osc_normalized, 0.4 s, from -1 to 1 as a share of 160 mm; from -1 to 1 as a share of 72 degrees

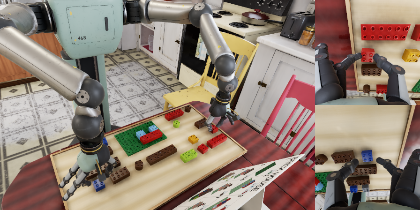R 647 -199 824, 0 -1 -100, -1 -100 1, 43, tips 0 -32 145, 23 102 130, 0 30 147, -23 102 130. L 645 343 799, 0 2 -100, -5 -100 -2, 25, tips 0 22 144, 23 -94 136, 0 -20 146, -23 -93 137. Base. Camera 1050 -279 1411, -65 47 -60, 55 83 7

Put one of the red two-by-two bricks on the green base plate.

[0.000, 0.002, 0.001, 0.000, 0.000, 0.000, 0.31, 0.000, 0.000, 0.000, 0.000, 0.000, 0.000, 0.000, 0.000, 0.000, 0.000, 0.000, 0.000, -0.216, -0.311, 0.197, -0.001, 0.000, 0.010, 0.84, 0.000, -0.007, -0.001, 0.000, 0.041, 0.023, 0.000, 0.007, 0.001, 0.000, 0.020, 0.013, 0.000, 0.000, 0.000]
